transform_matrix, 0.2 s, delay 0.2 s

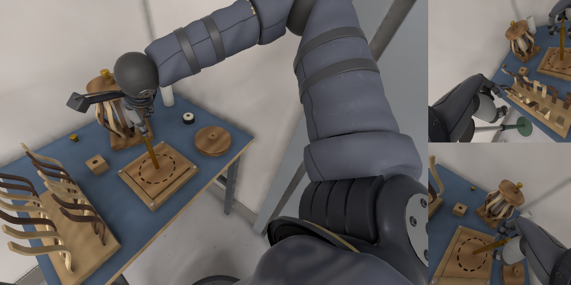R 531 -125 220, 0 -1 -100, 100 -8 0, 25, tips 15 27 124, 24 67 125, 6 67 125, -10 41 66, -21 39 60. L 490 211 310, 0 0 -100, -95 32 0, 11, tips 15 -29 124, 15 -65 125, 6 -44 74, -10 -40 66, -22 -39 60. Base. Camera 113 -49 570, 53 -42 -73, -62 -79 0
right matrix: 0.077 0.997 0.003 0.531 0.997 -0.077 -0.007 -0.125 -0.007 0.004 -1.000 0.220; gripper: 0.025; thumb: 0.015 0.027 0.124; index: 0.024 0.067 0.125; middle: 0.006 0.067 0.125; ring: -0.010 0.041 0.066; little: -0.021 0.039 0.060
left matrix: -0.325 -0.946 0.003 0.490 -0.946 0.325 0.000 0.211 -0.001 -0.003 -1.000 0.310; gripper: 0.011; thumb: 0.015 -0.029 0.124; index: 0.015 -0.065 0.125; middle: 0.006 -0.044 0.074; ring: -0.010 -0.040 0.066; little: -0.022 -0.039 0.060
base: 0.000 0.000 0.000

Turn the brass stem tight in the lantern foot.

right matrix: 0.052 0.999 0.002 0.532 0.999 -0.052 0.005 -0.125 0.005 0.001 -1.000 0.220; gripper: 0.020; thumb: 0.015 0.031 0.124; index: 0.024 0.064 0.125; middle: 0.006 0.063 0.125; little: -0.022 0.039 0.060
left matrix: -0.325 -0.946 0.003 0.490 -0.946 0.325 0.000 0.211 -0.001 -0.003 -1.000 0.311; index: 0.015 -0.066 0.125; little: -0.021 -0.039 0.060
